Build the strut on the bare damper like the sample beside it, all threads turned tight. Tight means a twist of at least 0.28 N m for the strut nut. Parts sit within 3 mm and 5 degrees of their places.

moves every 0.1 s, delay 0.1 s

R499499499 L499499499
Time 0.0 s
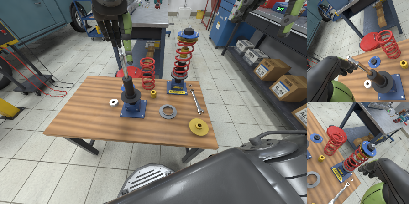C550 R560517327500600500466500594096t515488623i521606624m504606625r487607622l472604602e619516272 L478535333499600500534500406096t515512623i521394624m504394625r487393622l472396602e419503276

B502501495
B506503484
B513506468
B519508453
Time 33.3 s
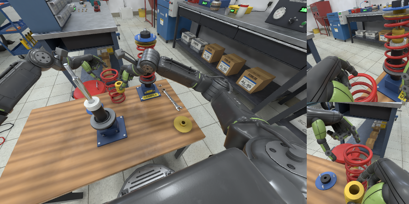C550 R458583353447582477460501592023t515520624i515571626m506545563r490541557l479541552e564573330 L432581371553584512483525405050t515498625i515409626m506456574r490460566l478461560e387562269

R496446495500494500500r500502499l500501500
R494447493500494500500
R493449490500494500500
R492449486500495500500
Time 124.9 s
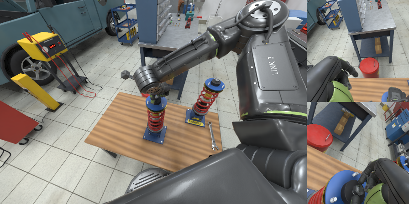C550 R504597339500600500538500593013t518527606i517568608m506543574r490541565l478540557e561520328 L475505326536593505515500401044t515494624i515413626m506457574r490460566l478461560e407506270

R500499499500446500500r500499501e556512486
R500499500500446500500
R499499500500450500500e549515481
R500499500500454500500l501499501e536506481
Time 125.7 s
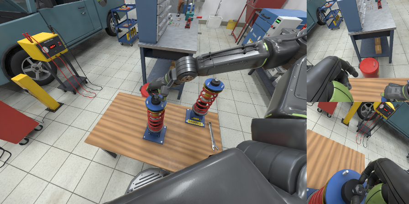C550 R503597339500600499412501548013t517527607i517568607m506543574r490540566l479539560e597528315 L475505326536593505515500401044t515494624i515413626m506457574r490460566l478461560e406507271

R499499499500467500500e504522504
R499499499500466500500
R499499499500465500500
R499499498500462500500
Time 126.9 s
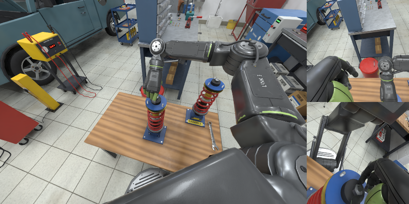C550 R503597339499600499495499400013t517527607i517568607m506543574r490540566l479539560e566542332 L475505326536593505515500401044t515494624i515413626m506457574r490460566l478461560e407506270

R500499498501474499500
hold
hold
hold
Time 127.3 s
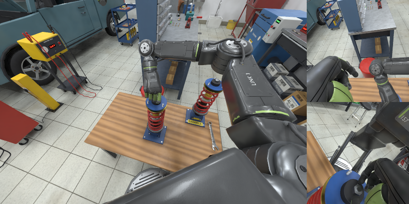C550 R503597338500600499518499402013t517527607i517568607m506543574r490540566l479539560e561541333 L475505326536593505515500401044t515494624i515413626m506457574r490460566l478461560e407506270

hold
hold
hold
R500500499
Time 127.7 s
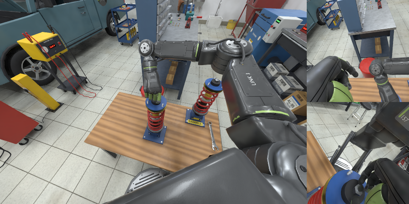C550 R503597339500600500517500402013t517527607i517568607m506543574r490540566l479539560e561541333 L475505326536593505515500401044t515494624i515413626m506457574r490460566l478461560e407506270

hold
hold
hold
Rt501505499i501495500
hold
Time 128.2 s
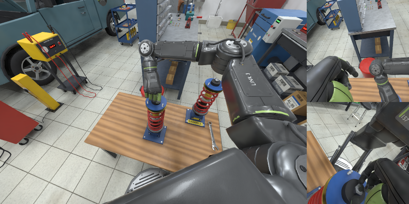C550 R503597339500600500517500402013t517527607i517567607m506543574r490540566l479539560e561541333 L475505326536593505515500401044t515494624i515413626m506457574r490460566l478461560e407506270

Rt500504500i500495500
Rt500502500i500496500
Rt500498500i500499500
Rt500500498i500497498m500500499r500501498l500500498
Rt500504498i501495497m501500497r500500497
Ri501494497r500500497l501500497
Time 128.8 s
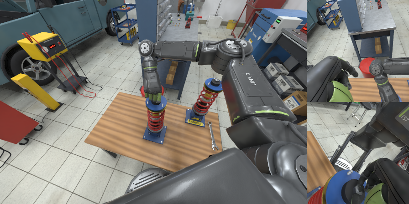C550 R503597339500600500517500402007t517531605i518562607m506543572r490540564l479539558e561541333 L475505326536593505515500401044t515494624i515413626m506457574r490460566l478461560e407506270

R500498499500509500500t501505498i501493497m500500497r500500497
R500497500500530500500t501505498i501492497m500500497r500500497l501501497
R500497500500547500500m500500497r500500497e536500492
R501497500500554500500m500500497r500500497l500500498
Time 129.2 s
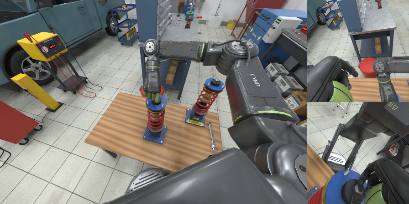C550 R503597339500600500478500402006t518532606i518562608m506543568r490540561l479540555e570542331 L475505326536593505515500401044t515494624i515413626m506457574r490460566l478461560e407506270

R501497499500550500500t500505498m500500497r500500497l500500498
R501497499500536501500m500500497l500500498e531496487
R500497499500524501500
R500498499501520500500m500501498r499501498l500501498
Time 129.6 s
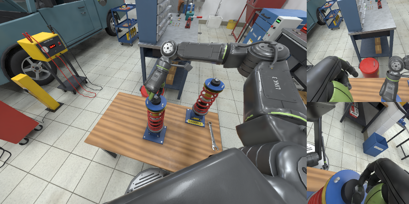C550 R503597339500600499432499427006t517532606i518562608m507543565r491540558l479540553e582541327 L475505326536593505515500401044t515494624i515413626m506457574r490460566l478461560e407506270

R500498499501519500500
R500498499500518500500
R501498499500523500500m500501499r500502499l500501499
R501498499501534500500e520491486
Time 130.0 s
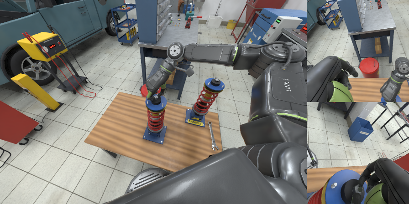C550 R503597339500600499411500454006t518532606i518562608m506544563r490541556l478541551e590540323 L475505326536593505515500401044t515494624i515413626m506457574r490460566l478461560e407506270

R501498498501543500500e522483482
R501498498500542500500
R501498498500537500500
R501499498500534500500e503482492
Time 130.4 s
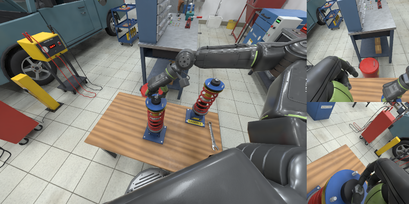C550 R503597339500600499401500512006t517532606i518562608m506545563r490542556l478541551e597534316 L475505326536593505515500401044t515494624i515413626m506457574r490460566l478461560e407506270

R501499497501534500500e502489495
R500499497501534500500e501502500
R500499497500534500500e497513506
R500498497500536500500
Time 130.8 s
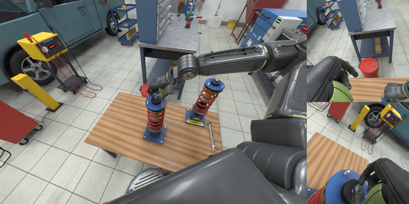C550 R503597339500600499415500553006t517532606i518562608m506545563r490542556l478541551e598532315 L475505326536593505515500401044t515494624i515413626m506457574r490460566l478461560e407506270

R500498498501540499500
R500498497501543499500
R500499497501549499500
R499499497500553500500
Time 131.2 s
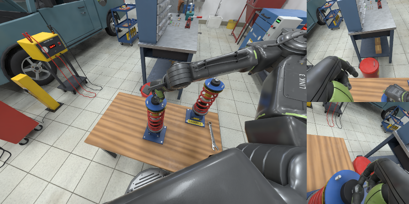C550 R504597339499600499461501592006t518532606i518562609m506545563r490542556l478541551e591532320 L475505326536593505515500401044t515494624i515413626m506457574r490460566l478461560e407507270

R499499498500555499500e440490521
R499499498500556499500
R499499497501556498500e443487510
R499498498500553498500e448477501
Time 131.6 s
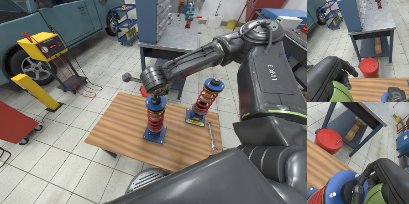C550 R504597339498600499540502591006t518532606i518562608m506545563r490542556l478541551e569529329 L475505326536593505515500401044t515494624i515413626m506457574r490460566l478461560e407506270

R499498498500536499500
R499498498501514499500
hold
hold
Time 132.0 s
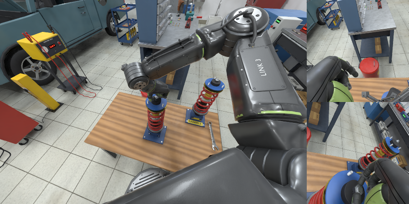C550 R504597338499600500574500567006t517532606i518562608m506545563r490542556l478541551e555523329 L475505326536593505515500401044t515494624i515413626m506457574r490460566l478461560e407506270

Rt500504498i501493496r500501500
Rt500501500i501497499
Rt500499500i500501500r500499500
Rt500497501i500503500r500499500
Rt500495501i499505500
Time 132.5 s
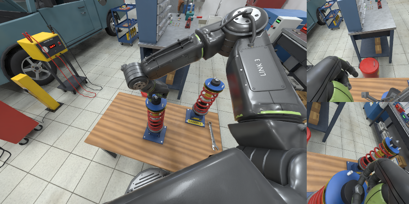C550 R503597338500600500574500567009t517531606i518564609m506545563r490542556l478541551e555523330 L475505326536593505515500401044t515494624i515413626m506457574r490460566l478461560e407506270

Rt499496500
Rt500498499m500499502r500500502l500499501
Ri500501499m500499506r500499504l501498505
Ri500500499r500499507l500499504
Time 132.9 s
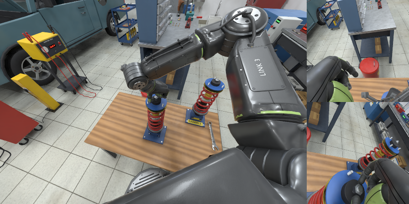C550 R503597338500600500574500567014t517527606i517567609m506544564r490542557l478541551e555523330 L475505326536593505515500401044t515494624i515413626m506457574r490460566l478461560e407506270

R500499499500492500500t500499500m500500506l500499503
R500499499500482500500m500500506r500499504l500499504e511496498
R501499499500468500500r500499503l501499504
R502499499500454500500t500500501r500500502
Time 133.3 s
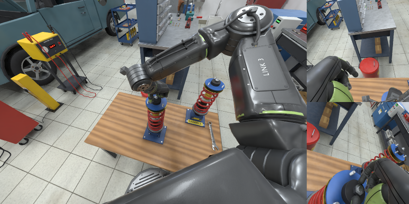C550 R503597338500600500560500580014t517526606i517567608m506544572r490540564l478539557e557523329 L475505326536593505515500401044t515494624i515413626m506457574r490460566l478461560e407507270

R502499499500448500500m500500501r500500502e549502490
R501499500500447501500l500500501
R500498500500446501500e557510481
R500499500500446500500
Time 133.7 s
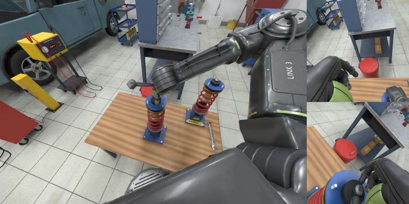C550 R503597339500600499487501599014t517526607i517567608m506544574r490540566l479539559e576524325 L475505326536593505515500401044t515494624i515413626m506457574r490460566l478461560e407506271

R500499499500451500500
R500499500500458500500e530506483
R499499500500461500500
R498498500500464500500
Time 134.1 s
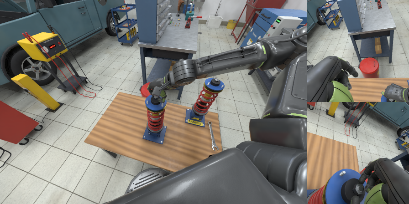C550 R503597339501600500427501568014t517526607i517567608m506544574r490540566l479539559e594528317 L475505326536593505515500401044t515494624i515413626m506457574r490460566l478461560e406506270

R499498500500466501500
R499498500500467501500e505515501
R499499500500466500500
R500500499500465500500
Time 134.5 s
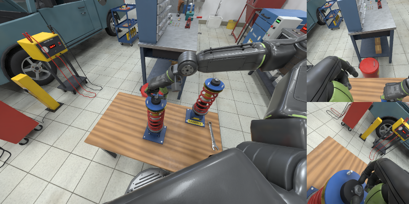C550 R503596339500600500403500523014t517526607i517567608m506544574r490540566l479539559e598531315 L475505326536593505515500401044t515494624i515413626m506457574r490460566l478461560e407506271

R499499498500463500500
R498499498500458500500
R498499498500452500500e473511520
R498499498500448500500
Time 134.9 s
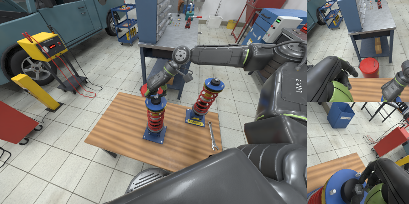C550 R503597339500600500410500457014t517526607i517567608m506544574r490540566l479539559e590539322 L475505326536593505515500401044t515494624i515413626m506457574r490460566l478461560e407506270

R498498498500447500500e459506522
R499499498500447500500
R499499497500446500500e453501517
R500500497500446499500
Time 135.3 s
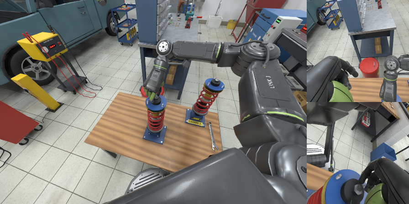C550 R503597339499600499459499409014t517526607i517567608m506544574r490540566l479539559e577541329 L475505326536593505515500401044t515494624i515413626m506457574r490460566l478461560e407507270

R500499498501447499500e455499510
R500499498500464499500
R500498499500486499500
R501499499501497500500
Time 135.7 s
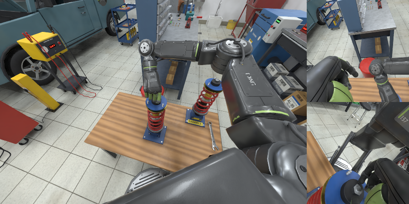C550 R503596338500600499520499402014t517526607i517567608m506544574r490540566l479539559e561541333 L475505326536593505515500401044t515494624i515413626m506457574r490460566l478461560e407506270

hold
hold
Rt500504500i500496500
Rt500505500i500495500
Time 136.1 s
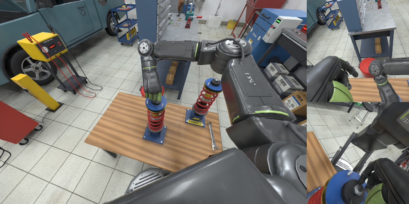C550 R503597339500600500520500402013t517527607i517567608m506544574r490540566l479539559e560541333 L475505326536593505515500401044t515494624i515413626m506457574r490460566l478461560e407506270

Ri500495500
Ri500496500
R500499499i500499500
Rt500498499i500498499
Rt501501498i501496498m500500499r500500498l500501499
Rt501504497i502493496m500500497r500500497l501500497
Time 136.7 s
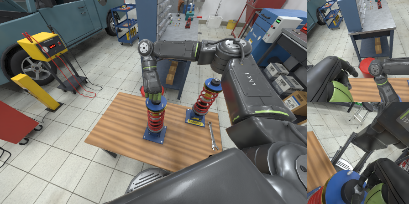C550 R503597339500600500520500402008t517530606i518563608m507544574r490540566l479539559e561541333 L475505326536593505515500401044t515494624i515413626m506457574r490460566l478461560e407506270

R500499499500502500500i501493497l501501497
R500499500500518500500t500505499i501492497m500500497r500500497
R500500500500540500500m500500497r500500497l501500498e528501495
R500500500500552500500t500505498m500500497r500500497l500500498
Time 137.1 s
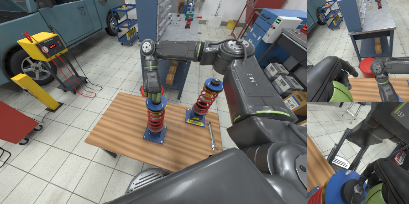C550 R503597339500600500492500400006t518532606i518562608m507544570r490540562l479540556e567541332 L475505326536593505515500401044t515494624i515413626m506457574r490460566l478461560e407506270

R501500500500554500500m500500497r500500497l500500498e543497487
R501501500500555500500m500500497r500500497l500500498
R501501499501555500500
R501501499501553500500m500500497r500501498l500501498e541495478
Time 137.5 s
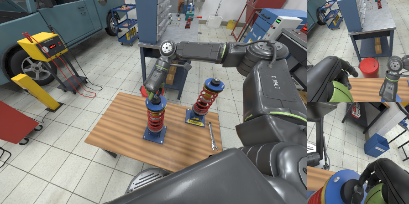C550 R503597339500600500429500430006t518532606i518562608m507544566r491540559l479540554e581540328 L475505326536593505515500401044t515494624i515413626m506457574r490460566l478461560e407507270

R501501499500551501500
R500500499500546501500e524484481
R500501498500540500500m500501498r499501499l500501499
R500501498500536500500e508480489
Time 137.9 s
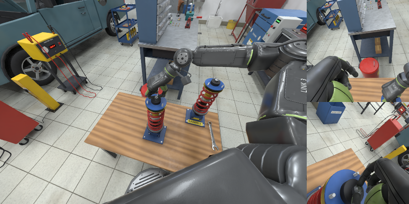C550 R503597340500600500400500494006t518532606i518562608m507544564r491541557l479541552e595536319 L475505326536593505515500401044t515494624i515413626m506457574r490460566l478461560e406507271

R500501498500534500500
R500501497500533500500r500501499e501492496
R500501497500532500500
R500501498500533500500
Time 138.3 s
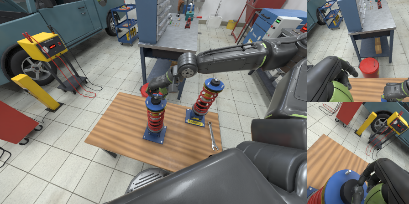C550 R503597340500600500410500543006t517532606i518562608m507545562r490542556l478541551e597529315 L475505326536593505515500401044t515494624i515413626m506457574r490460566l478461560e406506271

R500501498500536499500
R499500498500539499500
R499501498500543500500
R499501498501549500500e456488521
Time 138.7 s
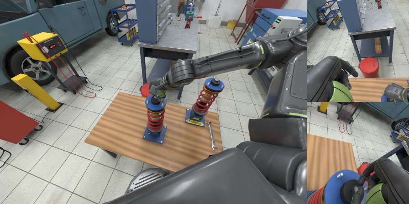C550 R503597339500600499446501584006t517532606i518562608m507545562r490542556l478541551e592528318 L475505326536593505515500401044t515494624i515413626m506457574r490460566l478461560e406507271

R499501498501553499500
R499501498500555499500e440488519
R499500498500555499500
R499500498500555499500e447498511
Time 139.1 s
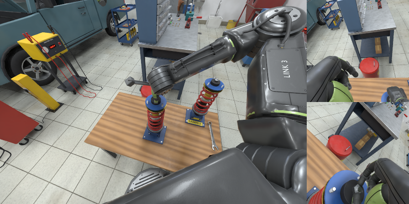C550 R504597339499600500530501595006t517532606i518562608m507545562r490542556l478541551e567522328 L475505326536593505515500401044t515494624i515413626m506457574r490460566l478461560e407507271

R499500498500545499500
R499500499500523499500
R499500499
hold
